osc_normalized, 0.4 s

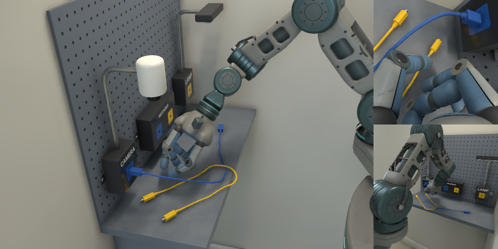R 605 21 884, 40 60 -69, 83 -55 0, 19, tips 0 -20 157, -14 0 131, 0 18 157, 23 0 97. Base. Camera 208 717 1464, 38 -78 -50, -91 -40 -7

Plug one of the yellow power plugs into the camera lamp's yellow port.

[0.141, 0.234, -0.143, 0.089, -0.053, 0.001, 0.77, 0.000, 0.000, 0.000, 0.000, 0.000, 0.000, 0.000, 0.000, 0.000, 0.000, 0.000, 0.000, 0.000, 0.000, 0.000]
